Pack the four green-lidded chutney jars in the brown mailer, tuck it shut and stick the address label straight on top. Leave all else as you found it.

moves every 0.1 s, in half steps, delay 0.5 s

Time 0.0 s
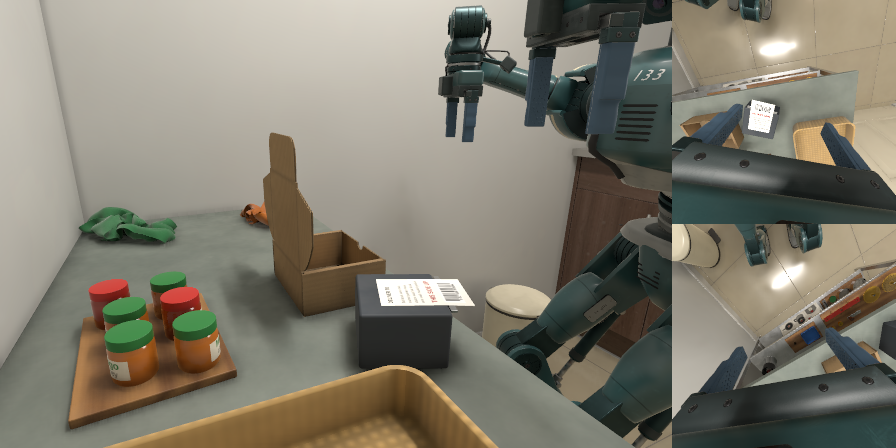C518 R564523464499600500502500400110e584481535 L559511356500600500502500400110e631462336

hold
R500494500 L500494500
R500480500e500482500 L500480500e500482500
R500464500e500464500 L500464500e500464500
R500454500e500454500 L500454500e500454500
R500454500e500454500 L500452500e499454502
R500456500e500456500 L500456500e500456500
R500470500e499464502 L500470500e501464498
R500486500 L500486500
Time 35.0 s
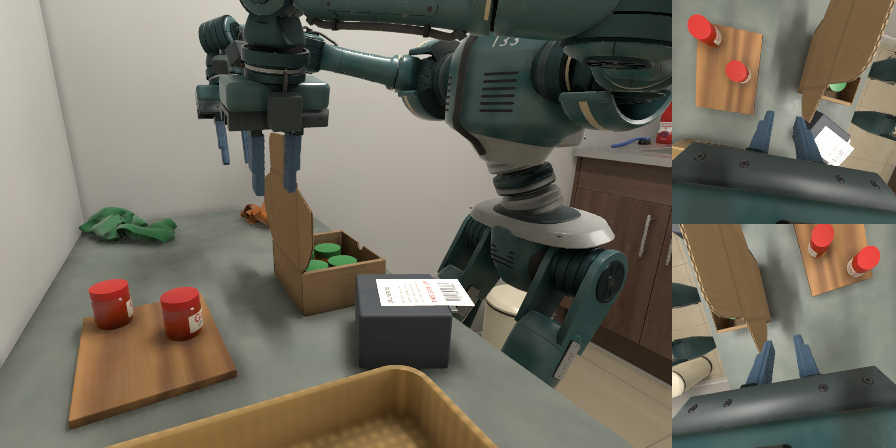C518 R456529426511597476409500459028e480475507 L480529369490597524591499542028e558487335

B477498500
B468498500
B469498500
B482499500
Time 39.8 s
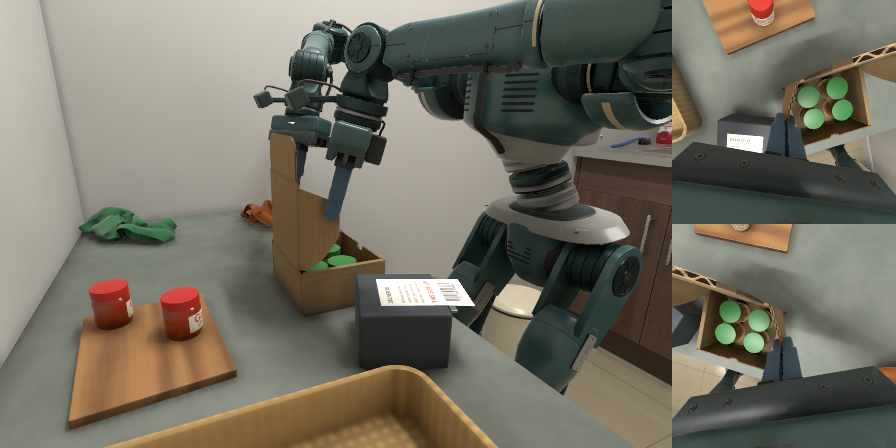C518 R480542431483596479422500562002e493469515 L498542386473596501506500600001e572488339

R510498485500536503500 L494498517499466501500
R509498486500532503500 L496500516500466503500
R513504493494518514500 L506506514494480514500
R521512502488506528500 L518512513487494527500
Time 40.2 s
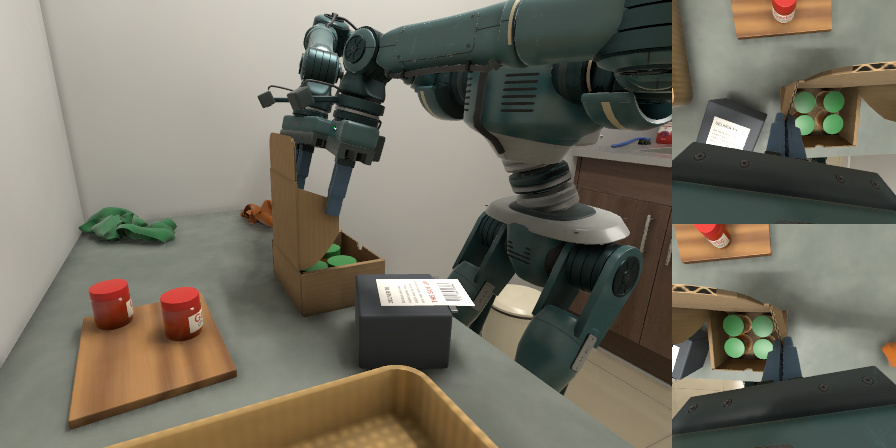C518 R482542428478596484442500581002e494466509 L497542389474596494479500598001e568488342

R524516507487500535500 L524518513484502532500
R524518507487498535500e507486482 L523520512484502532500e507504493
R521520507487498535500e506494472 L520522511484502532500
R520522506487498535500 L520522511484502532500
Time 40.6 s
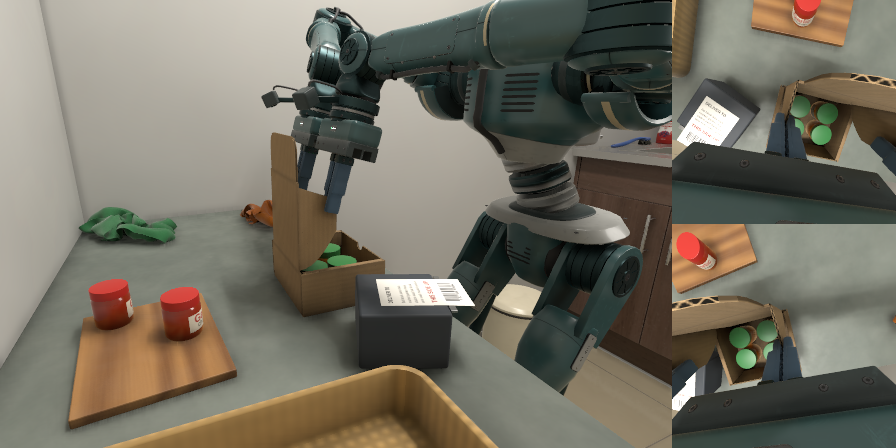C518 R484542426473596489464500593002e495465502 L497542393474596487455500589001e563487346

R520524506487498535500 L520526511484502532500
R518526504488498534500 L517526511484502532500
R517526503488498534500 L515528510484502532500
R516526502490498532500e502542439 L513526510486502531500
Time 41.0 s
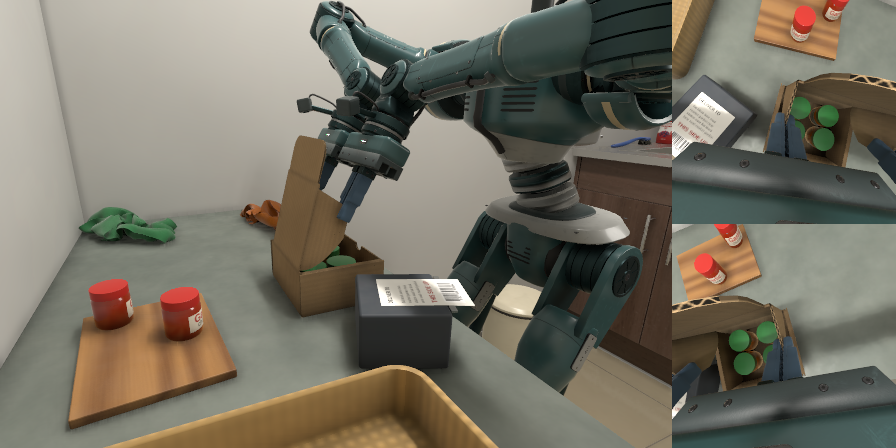C518 R488546428454587481465502594002e496462501 L501546394455587478454499589001e565488344

R511516497493498521500e506526452 L508516509490502518500
Re503508480 L503504506
hold
hold
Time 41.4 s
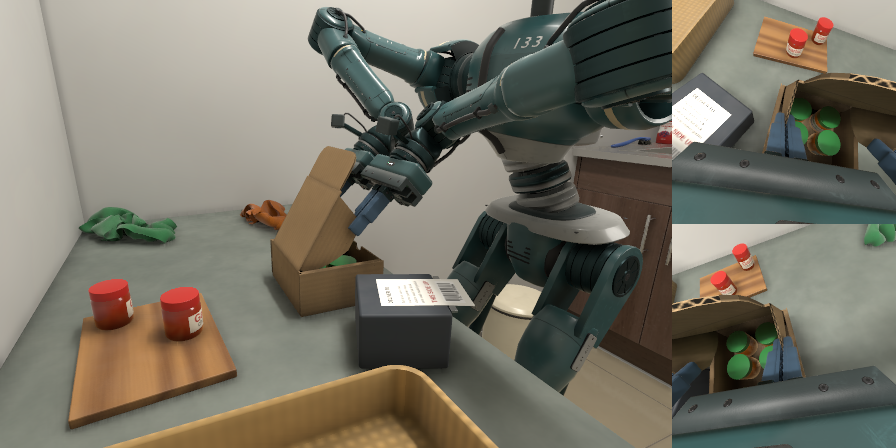C518 R492552430432567471464504593002e495466493 L505552396433567468454497589001e564494345

R501498496503498503514
hold
hold
L500500503499502501500
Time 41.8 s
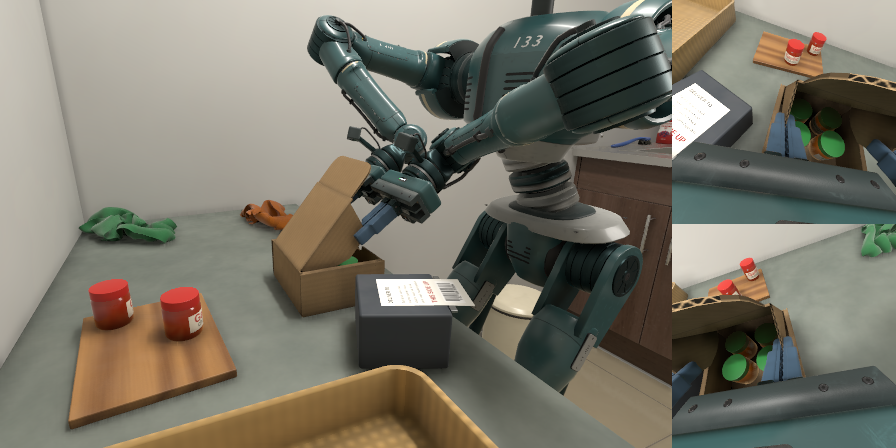C518 R494555430425558468464505593002e496472485 L507555397426558465454496589001e562499347

R501496501
R518484507
R531474517501500499505
R511478537511498492500
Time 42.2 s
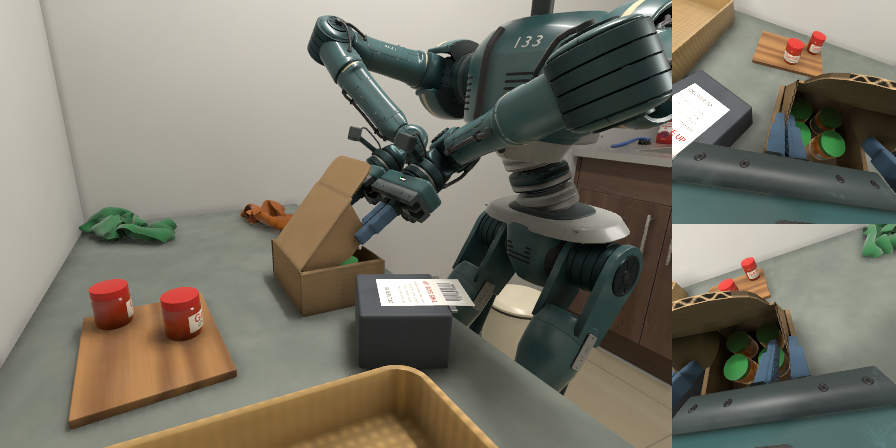C518 R494555430425558468464504593016e496472485 L507555397426558465455496589001e562499347

R480486554523494486511e499448571
R451492567533492479500e499450607
R441492569540488475505e496474633
R450486549537478478500e499496622 L499498499
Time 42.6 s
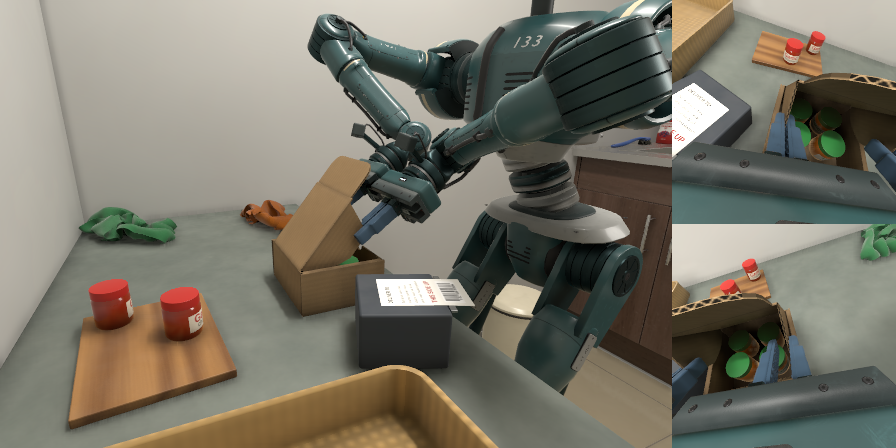C518 R496553431425558468463503593016e496472485 L507555398426558466455496589001e562499347

R469476520531468480503e503502592
R482468496526458483500e505506568
R489464483521454485504e508498545
R493462476520452486500e513482521
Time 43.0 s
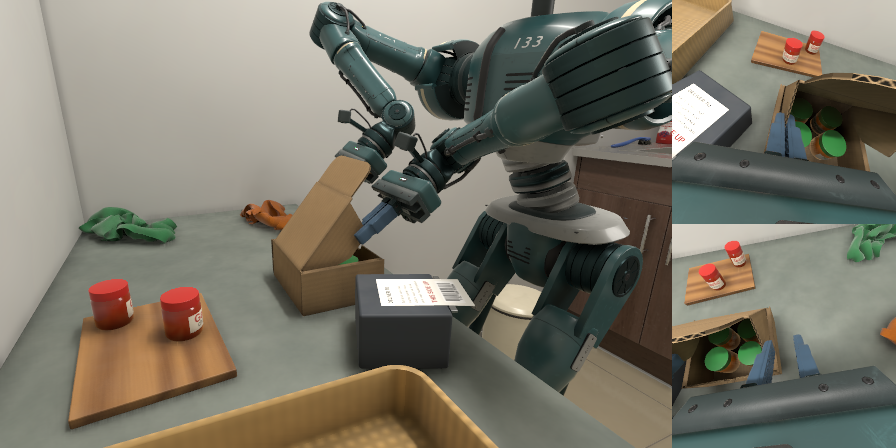C518 R491550443434571477458490590032e496463499 L507555398426558465456497590001e562499347

R496458470520450486503
R499456467520450486500
R500456469520450486503
R500456469520448486500
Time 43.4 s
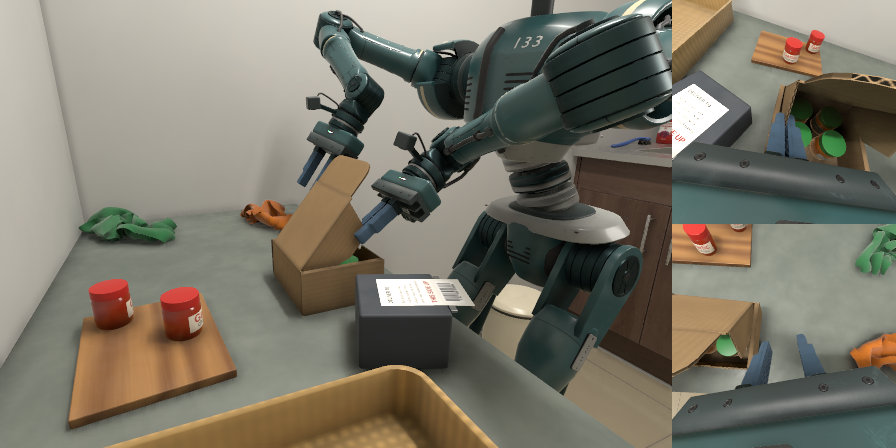C518 R485544446450584478434480573039e496463520 L507555398426558466456497590001e562499347

R500458472518450487504
R506464469518450487500
R509472463520450486500
R517480446523452486500
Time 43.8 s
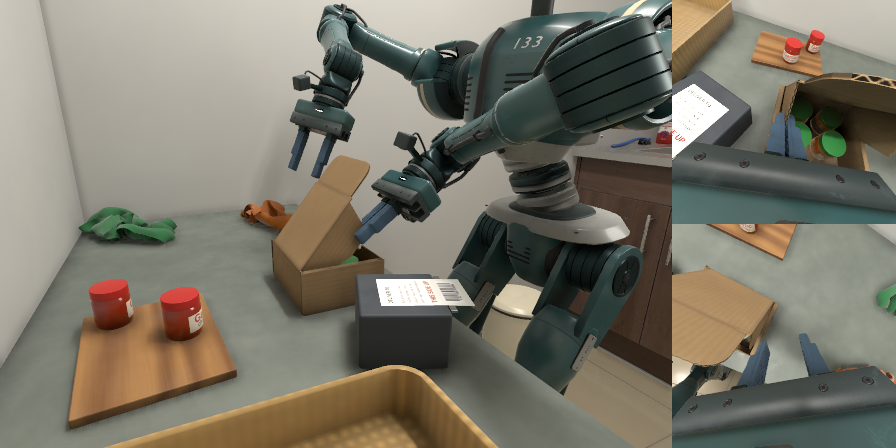C518 R484535439468592476411479541046e499459523 L507555398426558466456497590001e562499347

R529486430523454489500
R539496417524454490500e508506380
R546510418523458492500e517510380
R553530457514474494500
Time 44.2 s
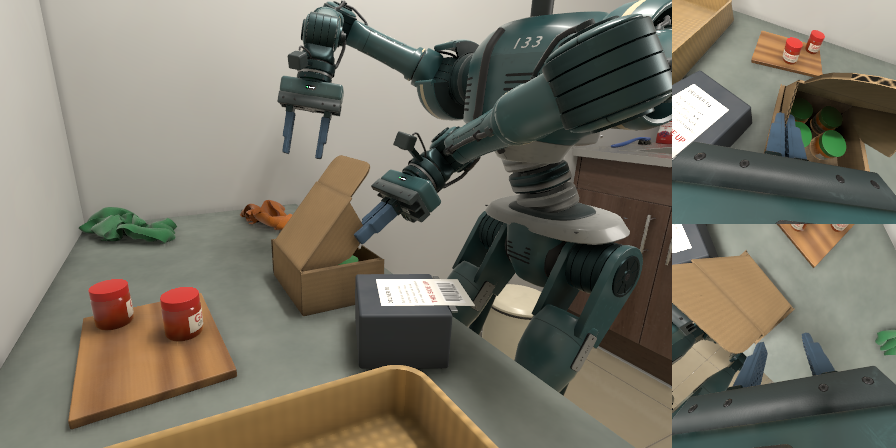C518 R485526433485597481401485503050e498458518 L507555398426558465456497590001e562499347

R552546499504490499500
R535542516
R520534511
R511532509
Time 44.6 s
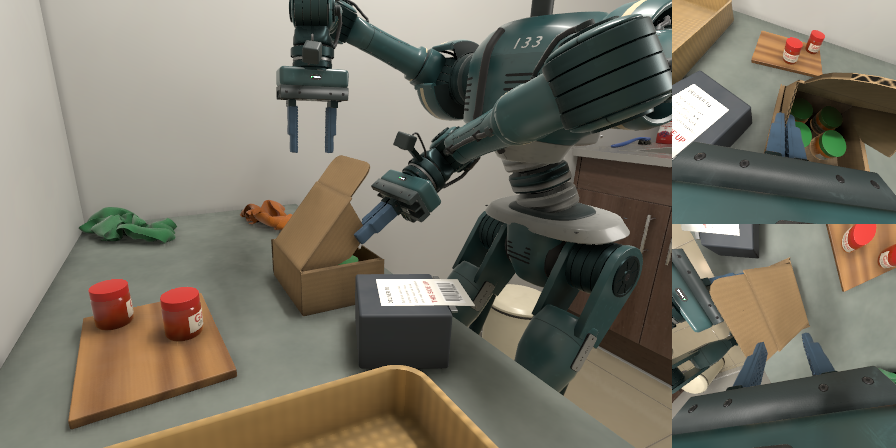C518 R491524417498600496406497467050e498460497 L507555398426558465456497590001e562499347

R507532507
R504528504499500504500
R500524503499500507500
R499518501497500508500
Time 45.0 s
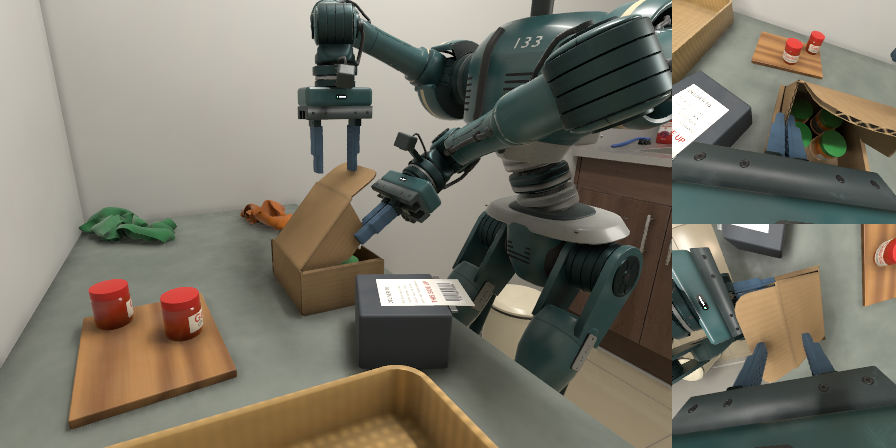C518 R500531415500600500409499459049e499462488 L507555398426558465456497590001e562499347

R496520501496500510500
R496518501496500507500
R496512501497500506500
hold
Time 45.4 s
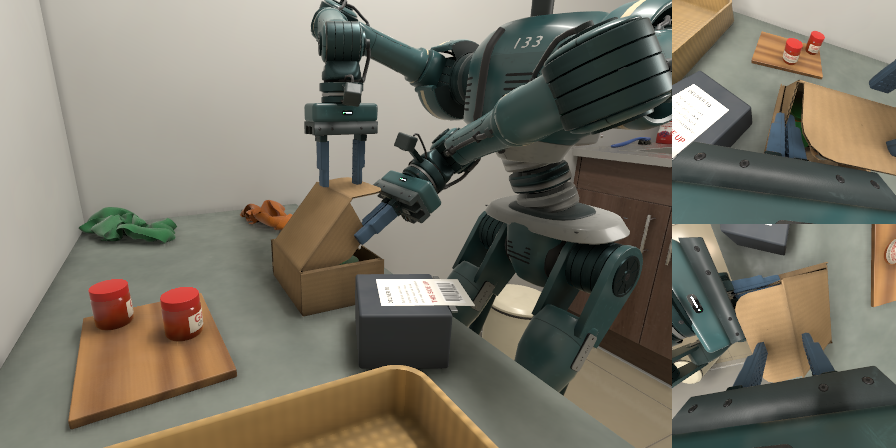C518 R502537416498600499409498459050e498464489 L507555397426557465456497590001e562499347

hold
L500498500501500501512
hold
hold
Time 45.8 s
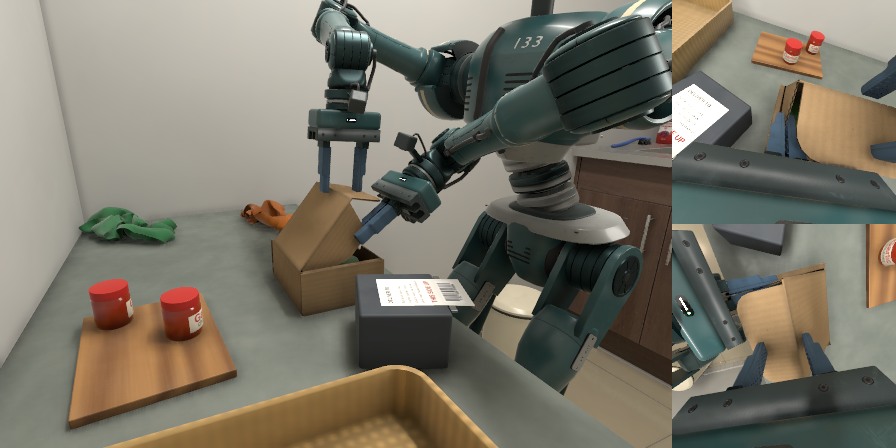C518 R502540416494600497409493459049e498463489 L507555397426558465456497590001e562499347

L497500503500500500500
L500500503
L515488507
L530478507500496497500e494484503
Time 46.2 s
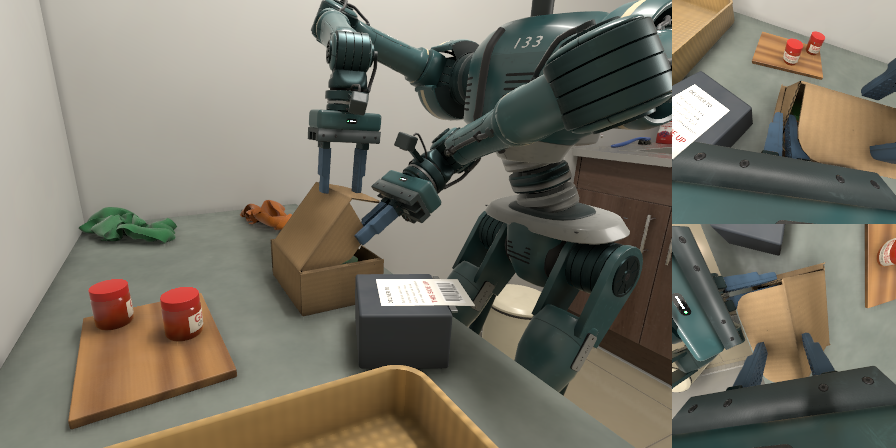C518 R502540416493600496409492459050e498463489 L507555397426557465456497590010e562499347

L537480478504480493503e499466499
L534486441507464490504e510456487
L535492421510454487500e526468475
R497504500500502503500e500500500 L536496417511454486500e536476471
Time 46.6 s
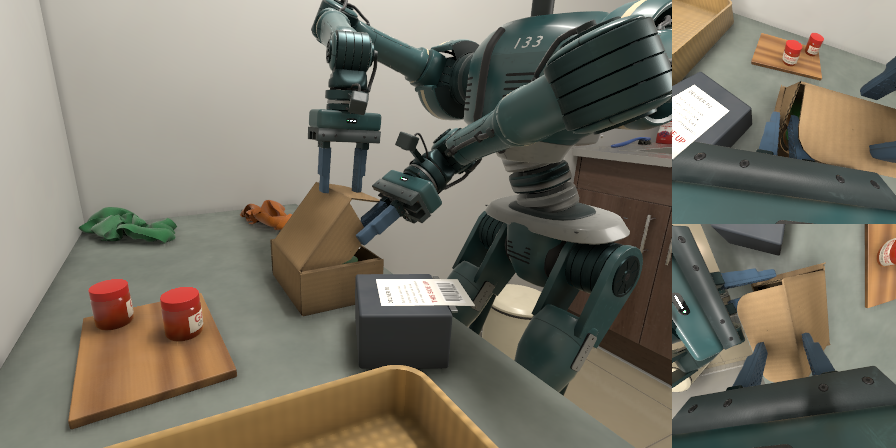C518 R502540416493600496409492459050e498463489 L507555397425557465456496590013e562499347

R499510501497502506500e503496500 L536496417510452487500e538480468
R499518501497500508500 L533496423509460486500e544488471
R496518499494500511500 L523494449503496480500
R493518499494500514500 L513496476499536473503
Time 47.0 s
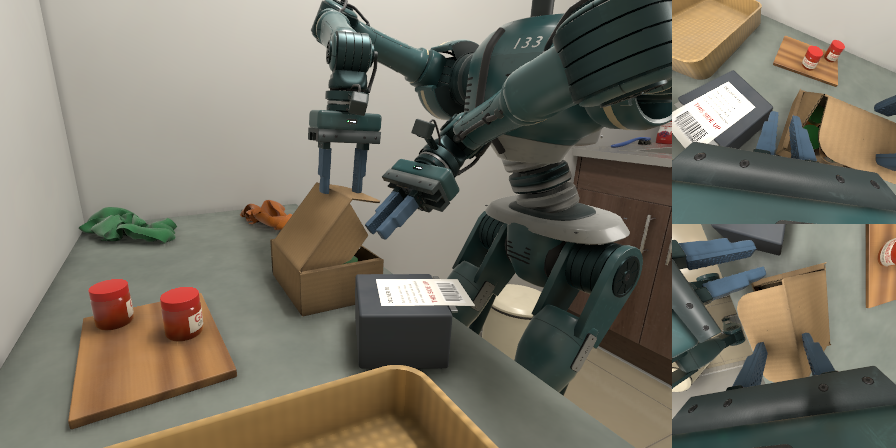C518 R502540416493600497409492459050e498463489 L515551390435561455440496580017e563493346

R490516498494500514500 L507496490497554472500
R489518497494500514497 L509498492497560475500
R489518497494502514497 L510500493496560479500
R492520497494502514497 L511502494496562482503e577484478
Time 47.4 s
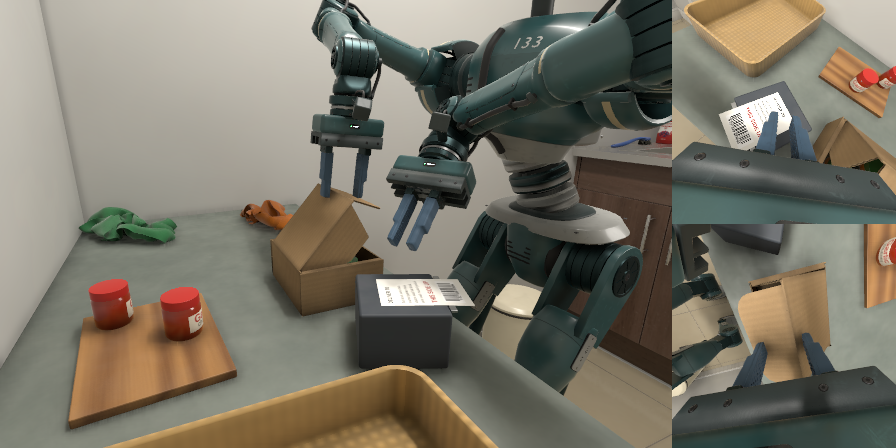C518 R502543416489599495409488460050e498463488 L522549373457571444419498559017e572489339

R493518499494500517500 L511504494494562483500e574490481
R494518500493500515500 L514504494494562486500e579496484
R496512499494500511500 L516506496494564489500e578502488
L517506497493564493503e575506494
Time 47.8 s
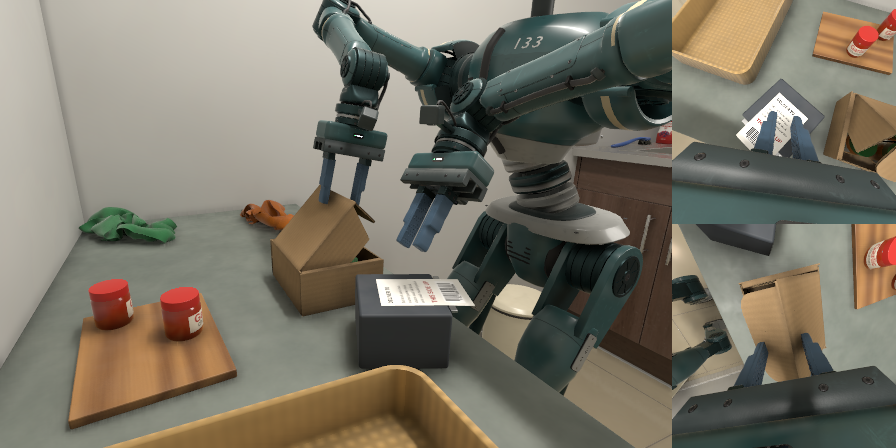C518 R501546416480597491411478460047e499462488 L524549371453579460450513586020e586485332

L521504496493562496500e578512496
L527502499492564497500e586526497
L531500497490566501500
L535500499490564504503
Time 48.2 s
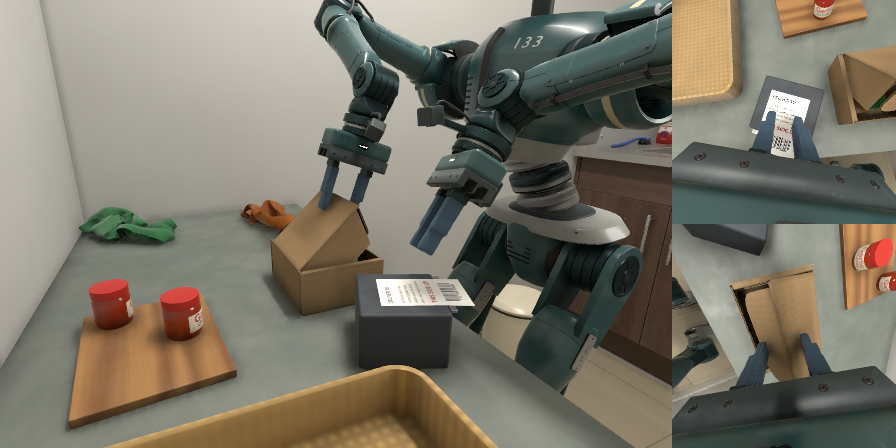C518 R500550416470594486414467462045e500461486 L527549370448583480495520598023e602482328

L535500502493562507500
L537502503493564510500
L534504503491564514500
L532504505490564515500
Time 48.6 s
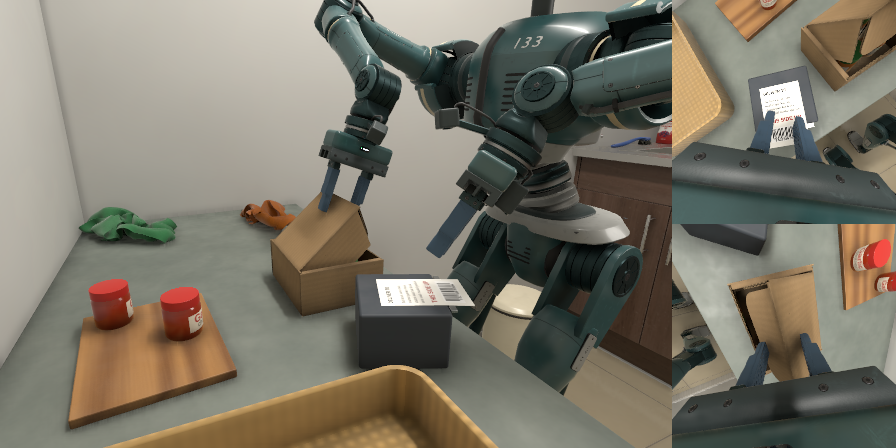C518 R500550416469594486414466462045e500461485 L532550369446584501541525588026e619486327

L527506504490562518500
L521508504493560521500
L514508506493560524500
L506508506494556525500
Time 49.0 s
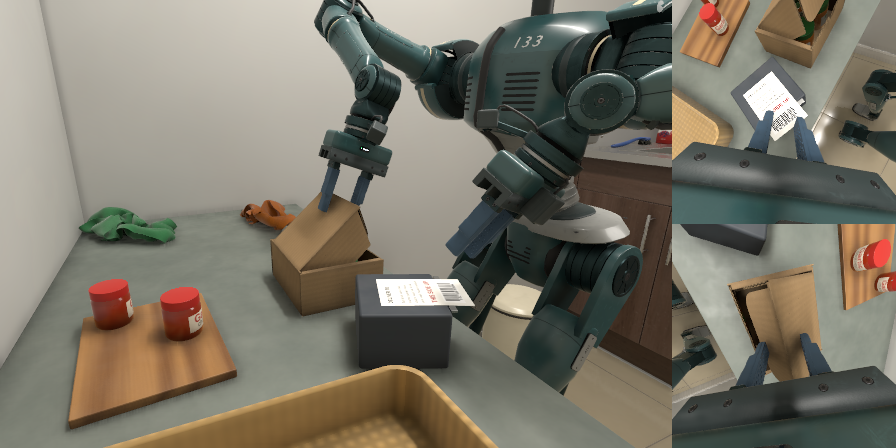C518 R500550416469594486414466462045e500461485 L540550370445581522573534559029e637491329

L501506504497534517500
hold
L500500500499502501500
hold
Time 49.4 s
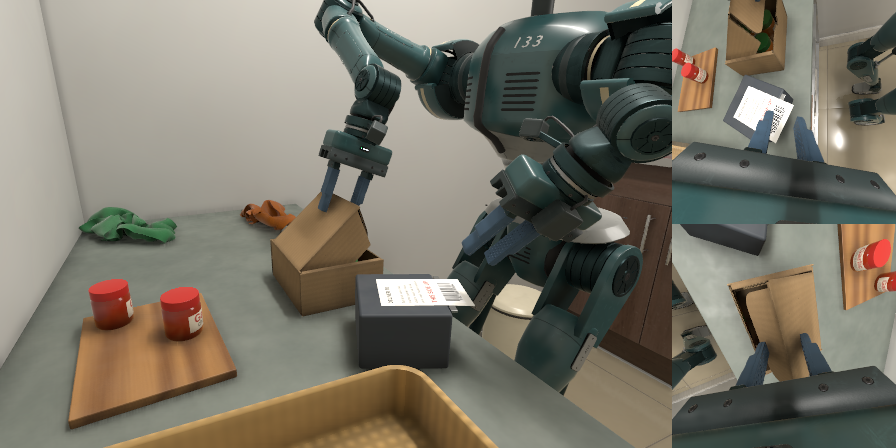C518 R500550416469594486414466462045e500461485 L545551370448575541585549519029e646495333

L500500497
R503510500497500506500 L500502489
R506520503494500511503 L497506480
R508528503494500514500 L489520483
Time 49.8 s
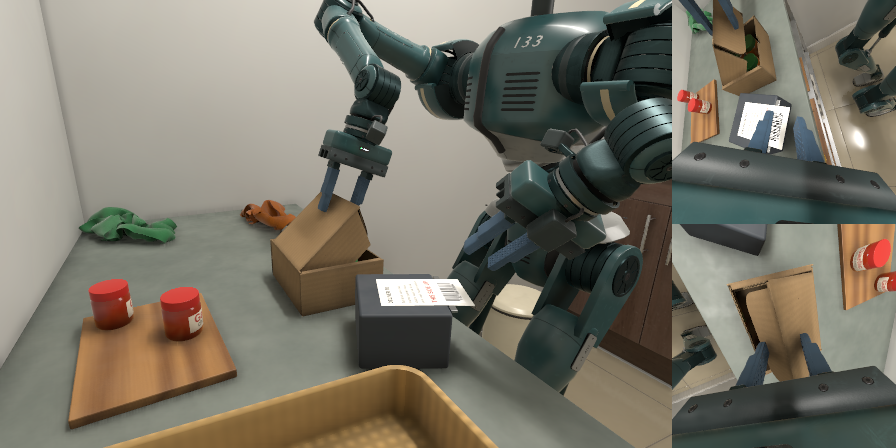C518 R500550416469594486414466462045e500461485 L546552371450571550582558501029e645495333

R508530503496500513503 L479532493
R507530501496500510500 L475536500
R507528504497500506500e504508482 L476534501
R520522509504500490500 L480528500
R531514514512500475506 L484522498500500500470
